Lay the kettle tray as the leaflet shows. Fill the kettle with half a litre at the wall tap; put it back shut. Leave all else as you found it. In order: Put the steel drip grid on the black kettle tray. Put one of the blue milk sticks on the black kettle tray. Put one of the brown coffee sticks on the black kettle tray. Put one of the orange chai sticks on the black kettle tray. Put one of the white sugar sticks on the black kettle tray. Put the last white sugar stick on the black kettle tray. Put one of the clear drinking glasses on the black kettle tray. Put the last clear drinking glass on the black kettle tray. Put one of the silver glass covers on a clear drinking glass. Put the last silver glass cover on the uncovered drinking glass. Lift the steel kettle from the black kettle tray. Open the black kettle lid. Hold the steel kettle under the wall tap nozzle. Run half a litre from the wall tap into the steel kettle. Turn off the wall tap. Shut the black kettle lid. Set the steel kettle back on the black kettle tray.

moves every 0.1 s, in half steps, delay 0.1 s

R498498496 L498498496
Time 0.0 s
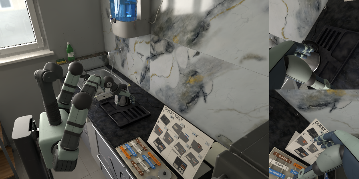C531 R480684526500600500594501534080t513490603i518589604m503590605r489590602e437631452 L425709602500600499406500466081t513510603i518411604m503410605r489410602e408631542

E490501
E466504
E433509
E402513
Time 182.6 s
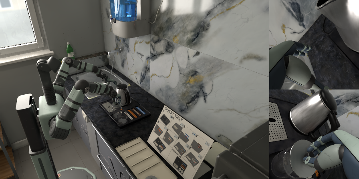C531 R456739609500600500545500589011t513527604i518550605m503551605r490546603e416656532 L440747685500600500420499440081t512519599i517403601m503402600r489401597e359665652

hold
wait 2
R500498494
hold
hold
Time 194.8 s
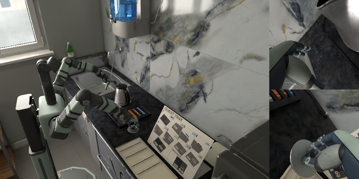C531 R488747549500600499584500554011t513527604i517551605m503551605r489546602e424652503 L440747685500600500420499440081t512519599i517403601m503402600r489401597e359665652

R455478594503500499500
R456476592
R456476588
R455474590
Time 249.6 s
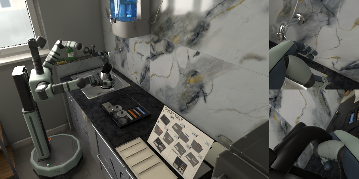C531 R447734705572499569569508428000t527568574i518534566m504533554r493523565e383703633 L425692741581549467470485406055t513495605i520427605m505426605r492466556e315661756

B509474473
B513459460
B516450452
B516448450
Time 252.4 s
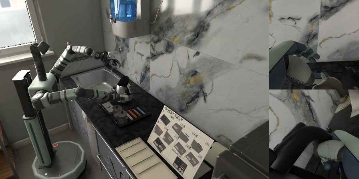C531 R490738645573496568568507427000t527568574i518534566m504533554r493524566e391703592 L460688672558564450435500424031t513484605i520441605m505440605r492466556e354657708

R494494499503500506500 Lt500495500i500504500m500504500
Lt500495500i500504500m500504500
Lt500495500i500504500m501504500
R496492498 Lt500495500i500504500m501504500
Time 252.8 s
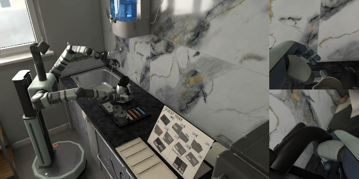C531 R490738645573497568568506427000t527568574i518534566m504533554r493524566e391703592 L459688672558564450435500424021t513479605i520446605m505445605r492466556e354657708

Lt500495500i500505500m500505500
Lt499495500i500505500m500505500
R494498496 Lt499495500i500505500m500505500
R491516493503500508500 Lt500495500i500505500m500505500
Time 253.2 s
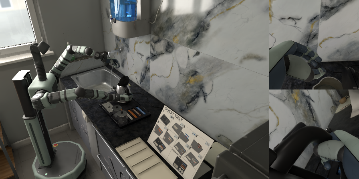C531 R490738645573497568568506427000t527568574i518534566m504533554r493524566e391703592 L459688672558564450435500424010t513473605i520451605m505451605r492466556e354657708

R489530493 Lt500495500i500505500m500505500
R492528495501500506500 Lt500495500i500505500m500505500
R496516498 Lt500494500m500504500
R496510500502500504500 Lt500497499i500502499m500501499
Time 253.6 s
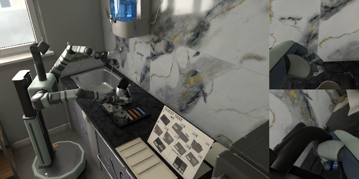C531 R489745644573498568568506427000t527568574i518534566m504534553r493523565e391707592 L459688672558564450435500424000t513467605i520457606m506457605r492466556e354657708

R494510499 Lt502485494i498508497m499507496r500500499
Lt504471484i496515493m498515492r500500497
R496504500 Lt504471484m498514492
Lt502481491i497510495m499509495
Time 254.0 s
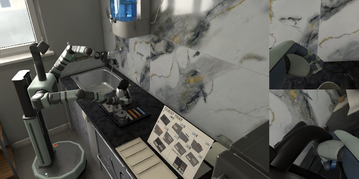C531 R489746644573499568568506427000t527568574i518534566m504534553r493523565e391708593 L459687672558564450435500424000t513461603i519459605m505460604r492466553e354657708

Lt501491496i499506498m499504498r500500498
Rm501501500 Lt500500499i501502499m499500500r500500498
L508506483t499501500i501502500m499499501r500500498
Rm501501501 L519514464t499500499r500500498
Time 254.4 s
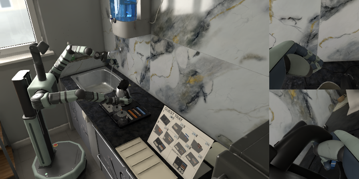C531 R489746644573500568568506427000t527568574i518534565m505533554r493523565e391708593 L460688671558564450435500424000t512464603i520459605m504459605r492466551e355658707

Rm500502500 L531520444r500499499
Rm500503499 L536522435
L536520429i500501500
L536516429500500500500
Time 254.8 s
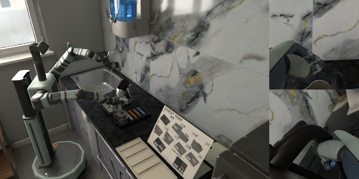C531 R489746644573500568568506427000t527568573i518534565m505534554r493523565e391708593 L468693657558564450435500424000t512464603i521458606m504459605r492465550e363661694

L536522433
Rm499500499 L534532437r500500501
Rm498501498 L522546456500500500500
L508560479
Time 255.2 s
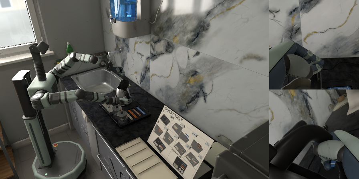C531 R489746644573500568568506427000t527568573i518534565m505533554r493523565e391707593 L474699645558565450435500424000t512464603i521458605m504459605r492465550e369669680

Rm498502498 L490550517
Rm500503498 L471536552i499501500
Rm501504498 L462544567
L460532569
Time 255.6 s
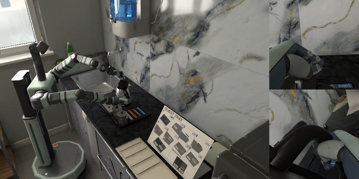C531 R489746644573500568568506427000t527568573i518534565m504533553r493523565e391708593 L470709653558565450435500424000t512464603i520458605m504459605r492465551e368668691

L461536561i499502499
Ri499498491m501501501 L465540555
L477542538
Rm501501501 L488538521
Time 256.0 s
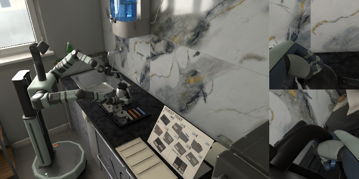C531 R489746644573500568568506427000t527568573i518534565m505533554r493523565e391708593 L464718664558564450435500424000t512464603i520459605m504459605r492465551e365667705

Rm501502500 L493532507
Rm500503499 L496524502
Rm500503498 L498520500
L496522500m501500500
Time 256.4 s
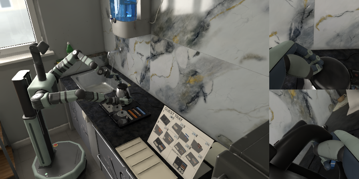C531 R488746644573500568568506427000t527568573i518534565m505534554r493523565e391708593 L463723666558564450435500424000t512464603i520459605m504460605r492465551e366669707

L498518498
Rm499500499
Rm498501499 L500504496e506510501
L501494494
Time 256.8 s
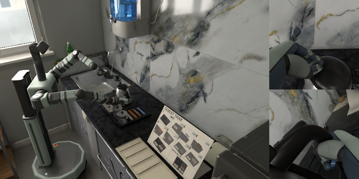C531 R488746644573500568568505427000t527568573i518534565m504533554r493523565e391708593 L463724666558564450435500424000t512464603i520459605m505460604r492465551e367670707

L498484498
Rm500503498 L496474500m499500500
Rm501503498 L496478502
L496490502
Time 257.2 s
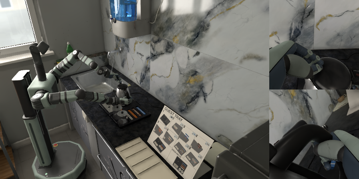C531 R489746644573500568568506427000t527568573i518534565m504533554r493523565e391708593 L463721666558564450435500424000t512464603i520459605m504459605r492465551e365669708

hold
hold
Rm500501500
hold
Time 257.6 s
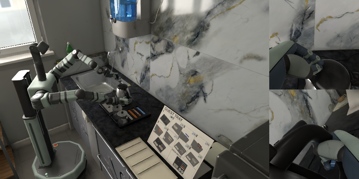C531 R489746644573500568568506427000t527568573i518534565m504533554r493523565e391708593 L463720666558564450435500424000t512464603i520459605m504459605r492465551e365669708

L500500500
hold
Rm501503499 L500500500
Lm501501500
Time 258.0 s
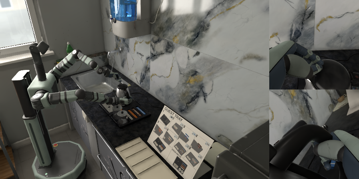C531 R489746644573500568568506427000t527568573i518534565m504533554r493523565e391708593 L463721666558564450435500424000t512464603i520459605m504459605r492465551e365669708

hold
hold
Rt497498506i499494500m500499507r499503510
Rt492477525i499496502m500501510r499506513
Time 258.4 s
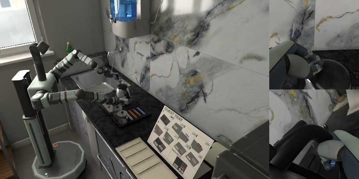C531 R489746644573500568568506427000t528568575i518533566m505533555r493523567e391708593 L463721666558564450435500424000t512464603i520459605m505459605r492465551e365669708

Rt490466528i500506510m500502511r499507512
Rt490467522i500507511m500503511r499509512
Rt487467514i501508511m499504511r499510511
R496498500497500494500t489471508i500509510m499506511r499511511
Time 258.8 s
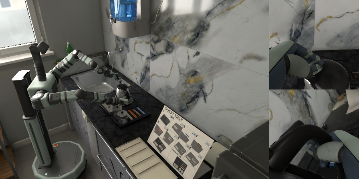C531 R489747644573500568568508427000t527542600i517534575m505535568r491532582e391708592 L463721666558564450435500424000t512464603i520459605m505459605r492465551e365669708

Rt494475503i500510510m499507511r500513510
R498498500t500481500i500511508m500508510r500514508
Rt501487500i500512508m500509510r500515507
Ri500509506m500511509r499516506
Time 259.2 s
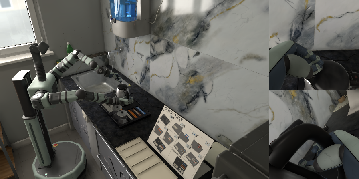C531 R489747644573499568568504427020t518512605i518547588m504543582r491548595e391708593 L463721666558564450435500424000t512464603i520459605m505459605r492465551e365669708

Ri500506505m500512508r499517505
Ri500504504m499513507r499517503
Ri500504504m499514506r499517501 Lm499500499
Ri500504504m499513505r500513501
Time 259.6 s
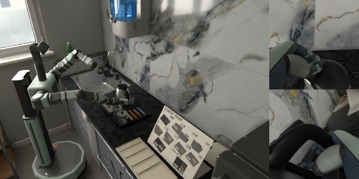C531 R489747644573499568568505427037t519508605i518556596m504560593r490571601e391708593 L463721666558564450435500424000t512464603i520459605m505459605r492465551e365669708

R498500500i500504504m500510505r500509501
Ri500504503m500507504r500507501 Lm500501500
Ri500505503m500505504
R498498500i500505503m500505504
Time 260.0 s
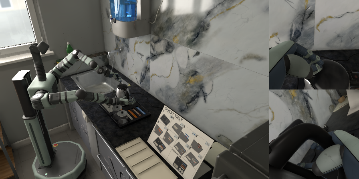C531 R489747644573499568568504427046t519508605i518561600m503571599r490582602e391709593 L463721666558564450435500424000t512464603i520459605m504458605r492465551e365669708

Ri500505503m500505503r500501500
Ri500505502m500505503
Ri500505502m500506503
Ri500505502m500506502
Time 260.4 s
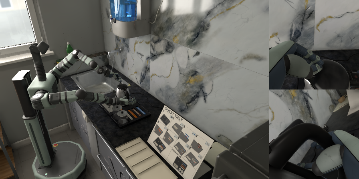C531 R489747644573499568568504427053t519508605i518568603m503578604r490583602e391709593 L463721666558564450435500424000t512464603i520459605m504458605r492465551e365669708

Ri500505502m500505502
Ri500505501
Ri500506501
Ri500506500 L488494501t500500501i500499500m500499500
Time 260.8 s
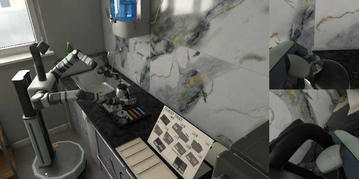C531 R489747644573499568568505427059t519508605i518575605m503583606r490583602e391709593 L463721666558564450435500424000t512464603i520459605m504458605r492465551e365669708

R498496500498502498500i500506500 L469480505t500513502i502488502m500487502r500501502
R498494500496502498500i500506500 L449462512t500528502i502473502m500473502r500501504
R496492500496500498500 L430450516t500532500i501470500m501472500r500501504
R496490500496500498500 L418442519i499478498m501478498
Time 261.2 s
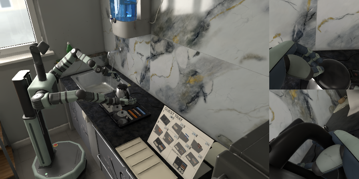C531 R489746644573500568568502427063t519508605i518583606m503583606r490583602e391708594 L453714669558564450435500424038t512486605i522436607m504436607r492466554e358663713

R496492502496502498500 L416442519i498489498m501488498
R496494502 L424448518t501504500m501495499
L443460513i499498500
R494498496498500502500 L463474507
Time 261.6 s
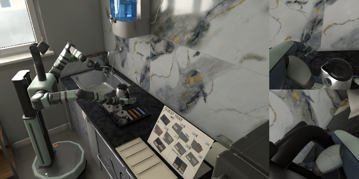C531 R489745644574500568568500426063t519508605i518583606m503583606r490583602e391708594 L439704672558564450435500424060t512498604i520425605m505425605r492466555e345657720

R487498489494500505500e501480494 L484490503
R477496484491502509500e499466488
R473494484491500511500
R471494481489500511500
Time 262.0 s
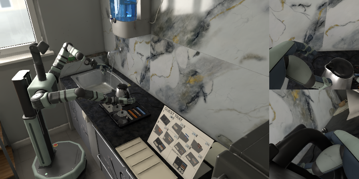C531 R485745642574507567567500426063t519508605i518583606m503583606r490583602e391701591 L436702673558564450435500424060t513498605i520424605m505425605r492466555e344656721

R470492479487500513500
R466492479487500515500
R464490481487500517500
R460488478484500519500
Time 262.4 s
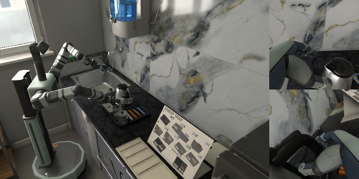C531 R479745638572521566568500426063t519508605i518583606m503583606r490583602e389692584 L436702673558565450435500424060t513498605i520424605m505425605r492466555e344656721

R456486478482500519500
R446476475485500517500
R432458470489500513500
R423442465493500507500
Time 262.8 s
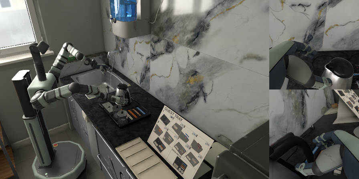C531 R466740632568539562568500426063t519508605i518583606m503583606r490583602e386681576 L436702673558565450435500424060t513498605i520424605m505425605r492466555e344656721

R423432465496500504500
R431428464498500504500
R439426465
R446430469
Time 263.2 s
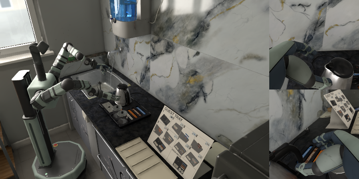C531 R452727625567542561568500426063t519508605i518583606m503583606r490583602e377669566 L436702673558565450435500424060t513498605i520424605m505425605r492466555e344656721

R460444476
R473464486 L498498500
R489484493
hold
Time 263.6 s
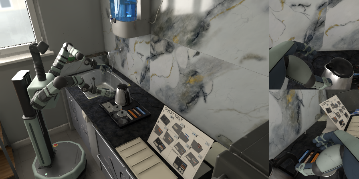C531 R445717620567542561568500426063t519508605i518583606m503583606r490583602e371663561 L436702673558565450435500424060t513498605i520424605m505425605r492466555e344656721

hold
hold
hold
hold
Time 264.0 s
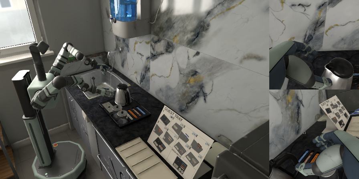C531 R445717620567542561567500426063t519508605i518583606m503583606r490583602e371663561 L436702673558565450435500424060t513498605i520424605m505425605r492466555e344656721

hold
hold
hold
hold
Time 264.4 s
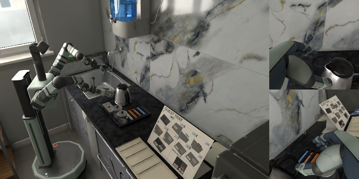C531 R445717620567542561568500426063t519508605i518583606m503583606r490583602e371663561 L436702673558565450435500424060t513498605i520424605m505425605r492466555e344656721

hold
hold
hold
hold
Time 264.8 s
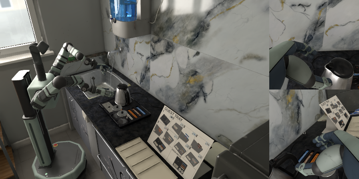C531 R445717620567542561568500426063t519508605i518583606m503583606r490583602e371663561 L436702673558565450435500424060t513498605i520424605m505425605r492466555e344656721

done
